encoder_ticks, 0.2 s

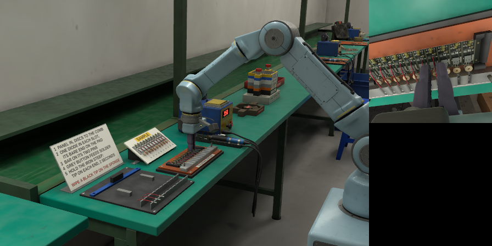R joints 7 42 7 88 -22 58 -14, 631 -30 39, 0 -1 -100, 1 -100 1, 8. Torso joints 378. Base. Camera -7 1282 546, 43 -86 -28, -89 -45 1
2131,2526,2129,3054,1795,2710,1888,8,378,0,0,2048

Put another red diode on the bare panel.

2101,2516,2128,3062,1796,2712,1916,8,378,0,0,2048
